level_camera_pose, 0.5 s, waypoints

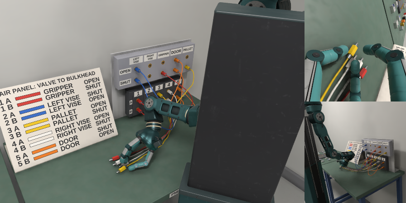R -62 710 767, -65 55 -53, -76 -44 47, 27, tips 0 -24 153, 22 13 153, -14 8 147. Base. Camera 739, 2 50 86, 100 -5 0
R485677442435555447424456547027t500500500i500500500m500500500 B500500500

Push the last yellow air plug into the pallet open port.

R480681439437556446423459548014t500510500i491495500m501499506 B500500501
